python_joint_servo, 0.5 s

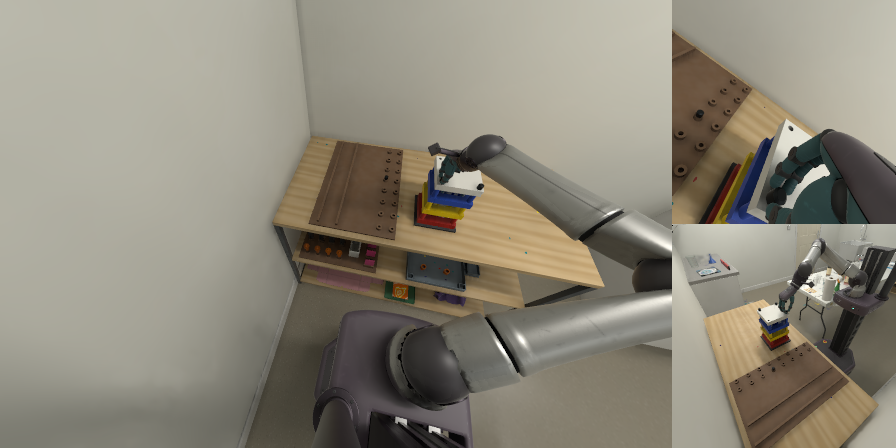R joints 63 62 88 100 -92 54 51, 610 -69 266, 5 0 -100, 100 -7 5, 14, tips 15 31 124, 24 60 126, 6 61 126, -10 43 56, -22 42 51. Torso joints 727. Base. Camera 11 167 800, 54 12 -83, 21 -98 0
arm.servo_j([1.103, 1.079, 1.537, 1.751, -1.612, 0.948, 0.886])
arm.gripper.move(0.014)
arm.move_thumb(0.015, 0.031, 0.124)
arm.move_index(0.024, 0.060, 0.126)
arm.move_middle(0.006, 0.061, 0.126)
arm.move_ring(-0.010, 0.043, 0.056)
arm.move_little(-0.022, 0.042, 0.051)
torso.move(0.727)
base.move(0.000, 0.000, 0.000)

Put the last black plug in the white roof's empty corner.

arm.servo_j([0.861, 1.115, 1.487, 1.531, -1.614, 0.988, 0.836])
arm.gripper.move(0.030)
arm.move_thumb(0.015, 0.024, 0.124)
arm.move_index(0.024, 0.069, 0.125)
arm.move_middle(0.006, 0.070, 0.126)
arm.move_ring(-0.010, 0.041, 0.063)
arm.move_little(-0.022, 0.040, 0.057)
